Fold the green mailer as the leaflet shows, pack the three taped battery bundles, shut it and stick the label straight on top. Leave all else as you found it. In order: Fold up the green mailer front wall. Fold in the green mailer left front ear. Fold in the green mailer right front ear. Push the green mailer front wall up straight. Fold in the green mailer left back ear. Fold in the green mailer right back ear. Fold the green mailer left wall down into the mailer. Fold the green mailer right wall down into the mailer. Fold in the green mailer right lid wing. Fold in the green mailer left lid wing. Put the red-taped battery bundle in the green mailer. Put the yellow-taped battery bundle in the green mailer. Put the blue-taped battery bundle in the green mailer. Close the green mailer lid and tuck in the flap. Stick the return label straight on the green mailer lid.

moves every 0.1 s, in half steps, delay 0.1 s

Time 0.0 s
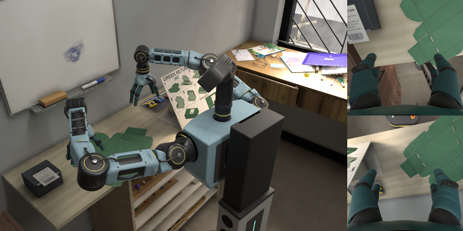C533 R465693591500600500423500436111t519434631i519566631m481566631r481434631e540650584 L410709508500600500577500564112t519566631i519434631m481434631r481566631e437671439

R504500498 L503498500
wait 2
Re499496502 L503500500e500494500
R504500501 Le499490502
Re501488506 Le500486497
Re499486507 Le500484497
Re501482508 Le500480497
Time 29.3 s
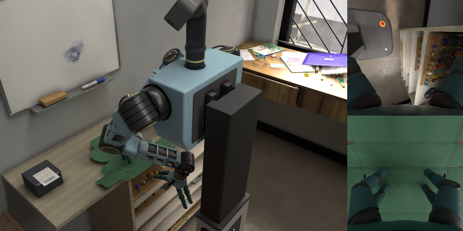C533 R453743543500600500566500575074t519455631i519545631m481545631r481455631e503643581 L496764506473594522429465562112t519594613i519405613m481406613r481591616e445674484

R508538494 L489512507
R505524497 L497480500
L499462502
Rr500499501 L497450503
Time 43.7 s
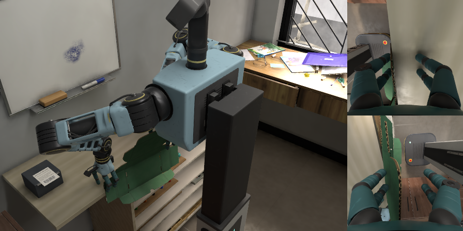C533 R489708524503600496572495431074t519455631i519545631m481545631r481454631e512624593 L427747503498600502425497567046t519528630i519466631m481466631r481533631e408644447

R550552453469500466500 Li500526494m500524494
R534544466472500471500 Lm500525494
R518528481r500500499 Lt500500501i500527494r500486499
Rr500501499 Li500528494m500526494r500490500
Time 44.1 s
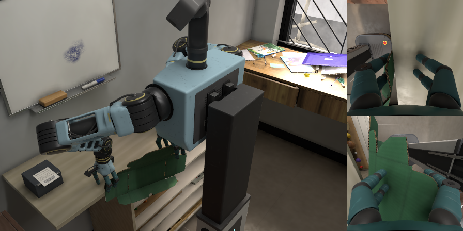C533 R498716515519596481569473433074t519455631i519545631m481545631r481454631e512633592 L427748503497600502425496567047t519529630i519466631m481467632r481524630e408644447

Lt500500501i500528493m500526493r500494500
Lr500496501
Rr500503501 Lt500500502i500529493m500526493r500497501
Li500529492m500527492r500498501
Rr500504501 Lt500500502i500529492r500500501
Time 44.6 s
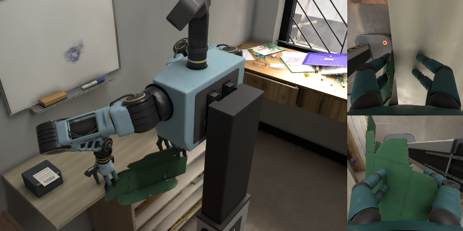C533 R499716515520596479569471434074t519455631i519545631m481545631r481453630e512635592 L427747503497600502425496566047t519530631i519467631m481467632r481524630e408644447

Li500529492m500527492r500500502
Rr500505501 Lr500502501
R483490514506500505500 Li500529491m500527491r500503501
R468474528516500516500e488460498 Li500529491r500504501
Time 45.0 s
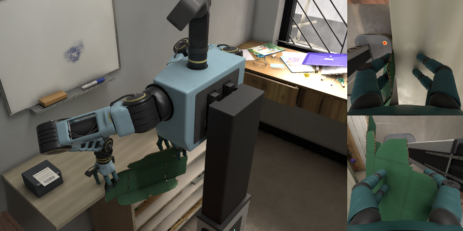C533 R499716515520596479569471434074t519455631i519545631m481545631r481453631e512635592 L427747503496600502425496566046t519531631i519468632m481469632r481524631e408644447

R449458546524500525500 Lr500505502
R432448560530498530500r500503500 Li500529491r500506502
R417448574525500526500r500502500 Lt500499501m500526491r500507502
R407454584516500521500 Lm500525491
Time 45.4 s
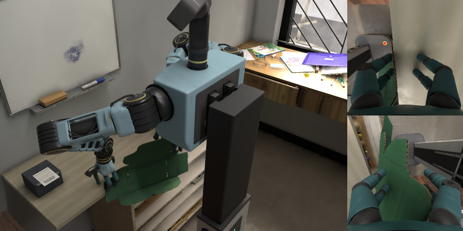C533 R493711520509599490572487431074t519455631i519545631m481545631r481456632e511627593 L427747503496600502425496567045t519531631i519470631m481470631r481525631e408644447

R401464594507500516500r500501500 Lr500508502
R398472597500500513500r500500499 Lt500498500i500526492m500523492r500509502
R397476599495500509500r500499500 Li500525492m500522493r500510502
R395476597492500509500r500498500e534482518 Li500524493m500520494r500511502
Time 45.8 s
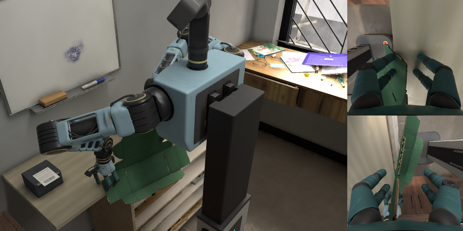C533 R478704534498600497572499431074t519455631i519545631m481545631r481457631e517621596 L427747502497600502426497567043t519532632i519473630m481473630r481526631e408644447

R401462594491500508500r500498500e528482513 Lt500497500i500523493r500512501
R409444588492500509500r500498500 Li500521494m500518495r500513502
R428444568 Li500520494m500517495r500514501
R454464542497500503500 Lt499496500m500516496
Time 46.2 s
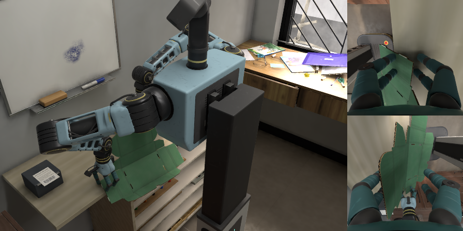C533 R463697549493599492572499431074t519455631i519545631m481545631r481455631e522618599 L427747502498600501426498567041t519532631i519474630m481475630r481527631e408644447

Li500519495m500515497r500514502
Li500518495m500514497
R491502505 Li500517496m500513498
Li500516496m500512498
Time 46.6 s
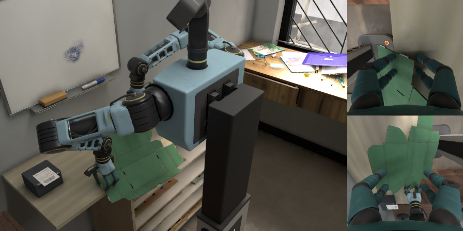C533 R458692554492599491572500431074t519455631i519545631m481545631r481455631e523616599 L427747503499600500425499567041t518531631i519474630m481475630r481531631e408644447

Lm500511498
Li500515497m500510499
R491504505 Lt500496500i500514497r500509501
R489506507 Lm500509499
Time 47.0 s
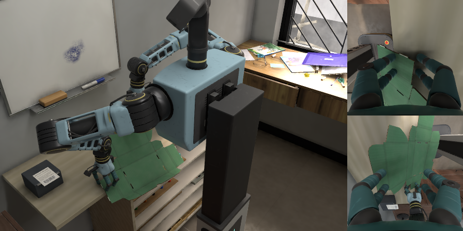C533 R458692554492599491572500431074t519455631i519545631m481545631r481455631e523616599 L427747503499600501425499567041t518531631i519474630m481474630r481531631e408644447

R485508508 Li500513498m500508500
R485508508 Li500513498
Li500512498m500507499
Lm500507499
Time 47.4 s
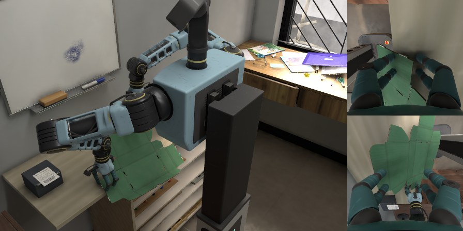C533 R457693554492599491572500431074t519455631i519545631m481545631r481455631e522617599 L427747503500600500426500567041t518529631i519472631m481473631r481532631e408644447

Lt500498500i500512498r500507501
Lt500499501m500507500
Li500512499m500506500
R496504502500502500500t500504500i500495500m500495500r500504500 Lt500500501i500511499r500507502
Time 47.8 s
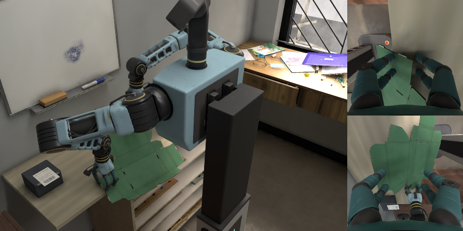C533 R457693554492599491572500431074t519455631i519545631m481545631r481455631e522617599 L427747503500600500426500567041t518529631i519472631m481472631r481532631e408644448

R508504494498514499500r500505500 Lm500506500r500506502
R524502481498528499500t500504500m500496500 Lt500501500m500505500r500505501
R536502470500540497500i500496500m500496500r500504500 Lt500502500i500511498r500505501
R542502465500544497500t500507499i500488499m500488499r500511499 Lm500505500r500504501
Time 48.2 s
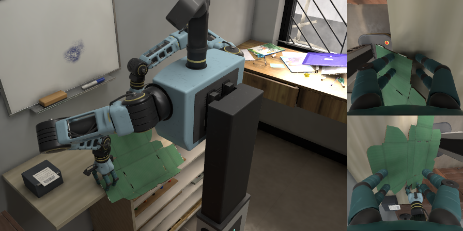C533 R459693553491599491568500427067t519458631i519541631m481541631r481458631e523617599 L427747503500600500426500567041t518528631i519471631m481471631r481533632e408644447

R544502463500546497500t500502500i500497500m500496500r500503500 Lt500503500i500510499
R542502465500546497500t499500500i500502500m500502500r500499500 Li500510499m500504500r500503501
R542504465498548496500t500497500 Lt500504501
R542504465498548496500e500492500 Lr500502501
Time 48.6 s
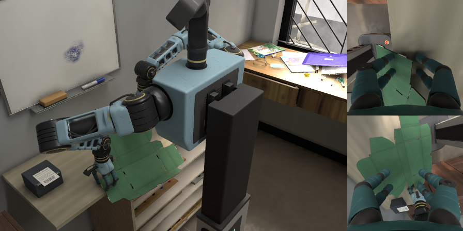C533 R467693547490599494547500412058t519461631i519536631m481535631r481463631e525615600 L427747503500600501426499567042t518529631i519471631m481471631r481533631e408644447

R540508468498548496500e494494495 Li500510499m500504500
R536510470498546496500 Li500509499m500503500r500502501
R529518475498546496500 Lt500504500r500501501
R522524477498546496500
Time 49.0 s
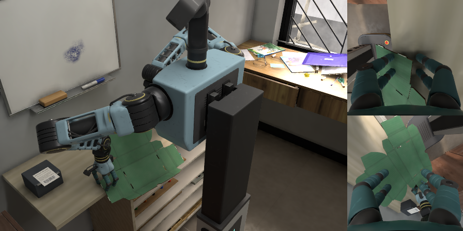C533 R474694541490599497521499402064t519459631i519540631m481540631r481460631e524615600 L427747503500600500426499567042t518529631i519471631m481471631r481532631e408644447

R514532483500546497500 Lm500503500
R509538486500546497500 Lr500500501
R502546494500546497500 Lm500503500
R497552497500546497500
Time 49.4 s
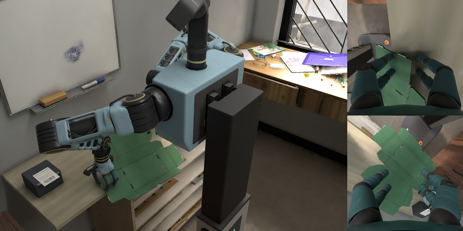C533 R478698538491600499495498400064t519459631i519540631m481540631r481460631e521617599 L426747503500600501426499567046t518532631i519470631m481470631r481532631e408644447

R491558498500546497500e506604499 Li500509500r500500501
R487560497498546499500e538672495
R486562501498548499500e566714480 Lt501500501
R488566508500550497500e580708457 Lr500500501
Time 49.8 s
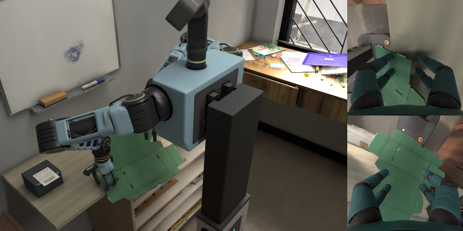C533 R477707536492600501470498405065t519459631i519540631m481540631r481460631e521632598 L426747503500600501426499567046t518532631i519469631m481470631r481531631e408644447

R491570511501550498500e579684436 Lr500500501
R491574511503548497500e573654425
R488586511501548498500e564626420 Li500511499
R484600513501544498500e553600421
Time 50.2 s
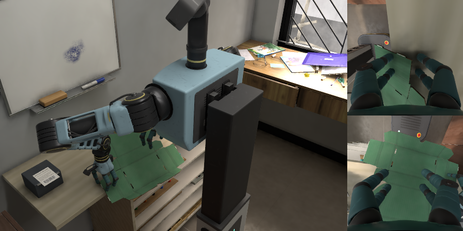C533 R476717537494600502445498417065t519459631i519540631m481540631r481460631e533663590 L426747504499600500426499567046t519531631i519469631m481469631r481531631e408644447

R480616517501534498500e537570434 Lt500499500
R478624520503522500500e520544451
R478614520 Lr500499500
R482594519 L494524501
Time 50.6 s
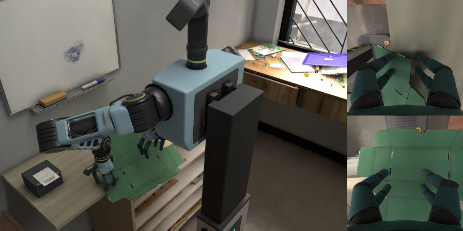C533 R474735539497600503428500430065t519459631i519540631m481540631r481460631e539676578 L426747503499600500426499567046t519531631i519469631m481469631r481531631e408644448

R487572513 L494504501i500512499m500505500
R491554508 L494480501
R496538505 L492476501
Li500501500m500500501
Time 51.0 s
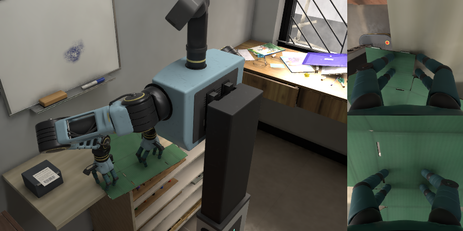C533 R471747541496600504427500432065t519459631i519540631m481540630r481459631e539679575 L426746503500600500426500567040t519530631i519474631m481472631r481530631e408643447

Rt500502500 L499490502i500493501m500497500
R499528507 Li500491501
Rt500503501i500502501m500502502r500502501 Lm500497500
Ri500503501m500503502 Li500496500
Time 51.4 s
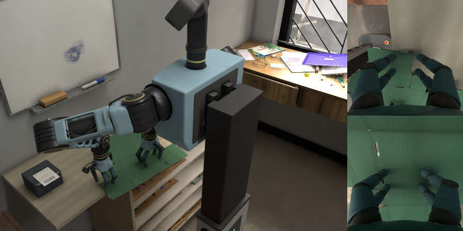C533 R471747541495600504427499432065t519458631i519539630m481539630r481459630e539679575 L426744503499600501426499567040t519530631i519474631m481471631r481530631e408642446

Rt499504501 Lm500499500
Ri500503501
Rr500502502 L496502505
Rt499504501i500503501m500503502 L495502506
Rt499505501r500502502
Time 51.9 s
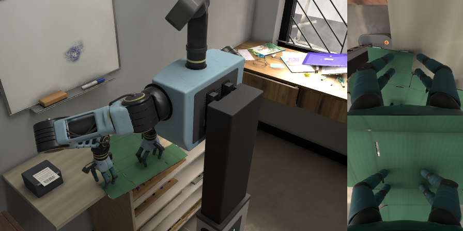C533 R471747541495600505427499432065t519458631i519539631m481539631r481459631e540679575 L426744503499600501426499567044t519530631i519470631m481470631r481530631e408642446

Rt500505500i500504501m500504502
Rr500502501
hold
Rm500504501
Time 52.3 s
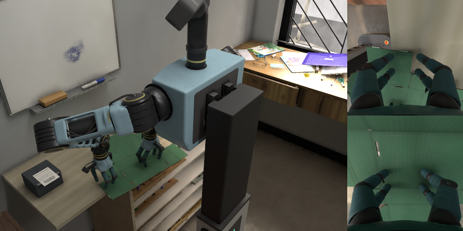C533 R471747541495600505427499432063t518460631i519540631m481540632r481460631e540679575 L426744504499600501426499567044t519530631i519470631m481470631r481530631e408642446

Ri500504500 L497504503504502495500t500494500i500505500m500510500r500495500
L498506506513504485500
L495506509523508475500t500494500i500505500m500505500r500495500
Rr500502500 L493508512528510469500t500494500i500505500m500505500r500494500
